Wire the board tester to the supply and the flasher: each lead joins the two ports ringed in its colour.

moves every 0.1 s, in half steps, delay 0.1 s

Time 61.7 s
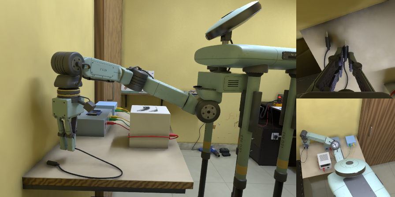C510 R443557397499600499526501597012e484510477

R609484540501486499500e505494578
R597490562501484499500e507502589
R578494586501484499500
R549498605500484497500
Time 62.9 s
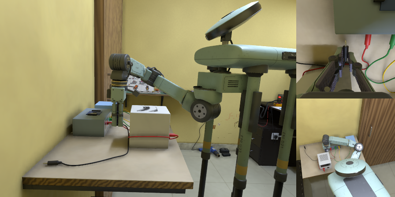C510 R468558451499600499498501600012e502514534

hold
hold
hold
R494500500
R490500501
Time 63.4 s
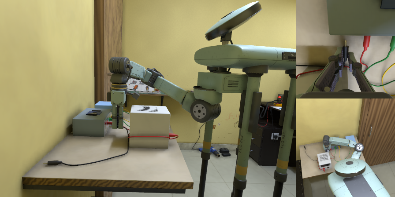C510 R467559452499600500498500600012e502515534

R486502500
R483502500
R480500499501500501500
R479500501
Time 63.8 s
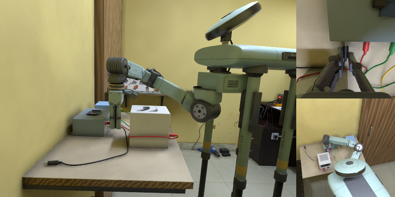C510 R464560452499600500498500600012e501515533

R479500501
R477500502
R479500501
R476502501
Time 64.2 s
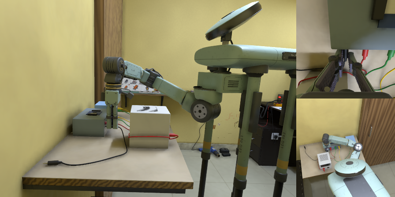C510 R461559452500600500497500600012e499516531

hold
hold
R494502503
R501502501
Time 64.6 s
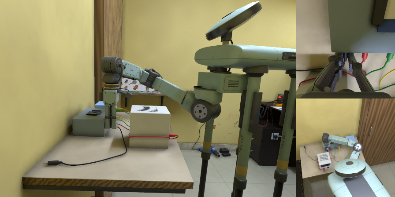C510 R460559452500600500497500600012e499516531

R504502502
hold
R503500503500500500500
hold
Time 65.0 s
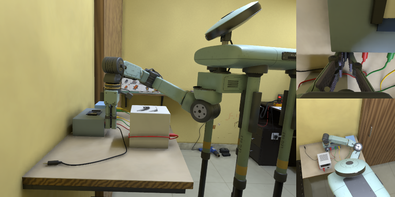C510 R460559452498600500497500600012e500516532

R503500503500500500518
hold
R501500501
hold
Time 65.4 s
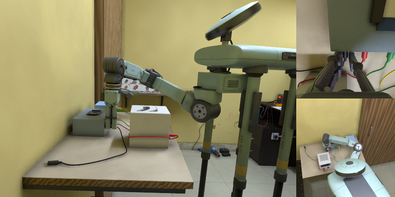C510 R461559452498600500497500600021e500516532

hold
hold
hold
hold
R500472500
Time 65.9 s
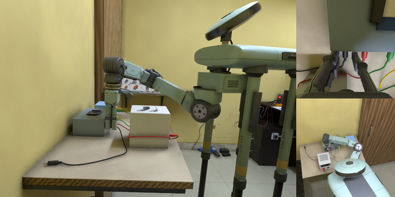C510 R461559452498600500497500600030e500516532

R500444500
R501434499
R500440497501500499500
R492462486501498499500
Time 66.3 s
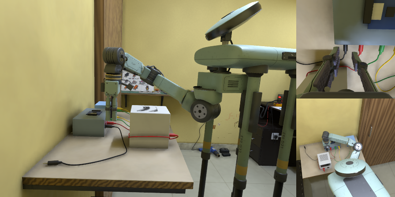C510 R461547452499600500497500600030e501510529

R485490467500496500500
R475508441500492500500
R463512420500490500500
R456516404500488500500
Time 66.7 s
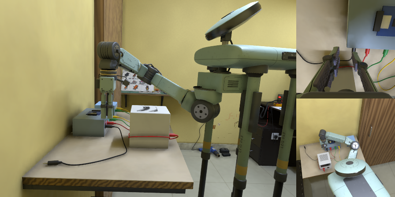C510 R455546440499600500492500600030e494509518

R455518397500488500500
R454518393500486500500
R453518395499486501500
R452520394499486501500
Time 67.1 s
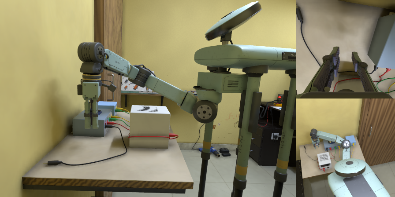C510 R446550417500600500482500598030e485512495

R453518398499488501500
R455518397499488501500
R456516401499488501500
R464514421500490503500
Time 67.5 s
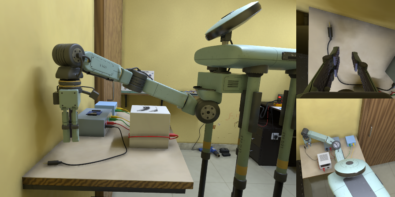C510 R436554395501600500473500596030e483515468

R473510445500492503500
R485506473
hold
hold
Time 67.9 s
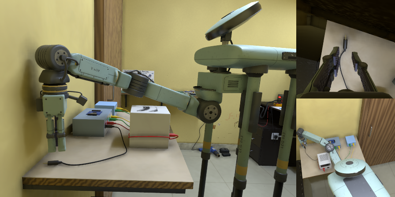C510 R432555388501600501469500595030e484517458

hold
hold
Re506482503
Re511468503
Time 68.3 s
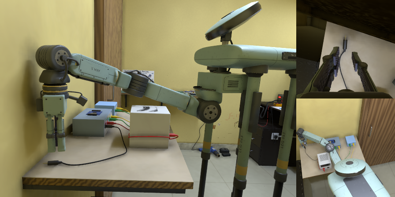C510 R432555388500600500470500595030e484516458

R500498500e513466502
Re514468498
Re516470496
Re514472495
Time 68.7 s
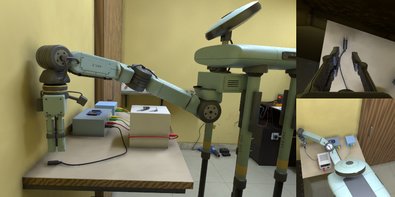C510 R432555388500600500470500595030e487509458

hold
hold
hold
hold
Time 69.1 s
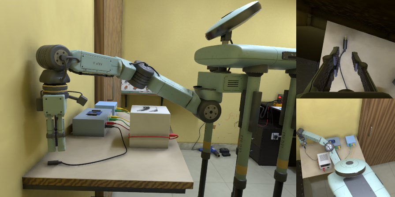C510 R432555388500600500470500595030e488507457

hold
R499528499500506500493e493516510
R497554497499512501500e483528516
R497560497500510500500
R499548499500506500500
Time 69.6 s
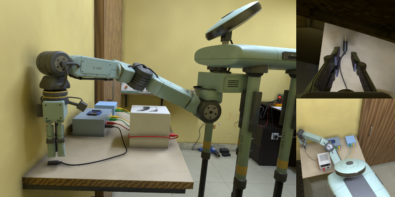C510 R432563388500600500475500597023e486511460

R501526499
hold
R500500500
R500500500500500500477
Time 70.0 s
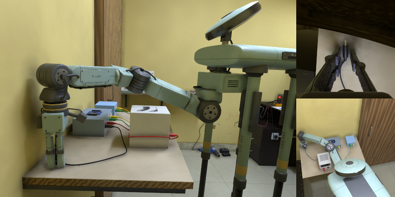C510 R432567387500600500476500597023e485512460

hold
hold
hold
hold
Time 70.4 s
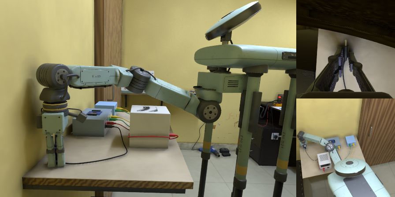C510 R432568387500600500476500597012e485512460

hold
hold
hold
R506472503
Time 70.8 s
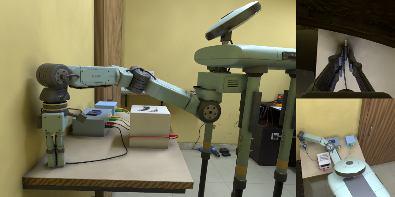C510 R432568387500600500476500597012e485512460

R514444509
R537438531500502500500e503470550
R561448553500506500500e495482590
R572460570500508500500e494494610
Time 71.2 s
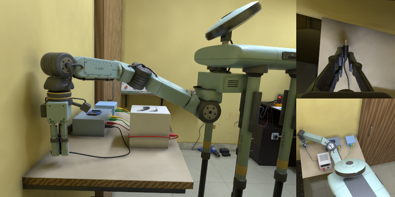C510 R438557392499600500477500597011e486507471

R580468581500508497500e497504613
R578476586500508497500e504504609
R572480591500508497500
R562482598502508496500
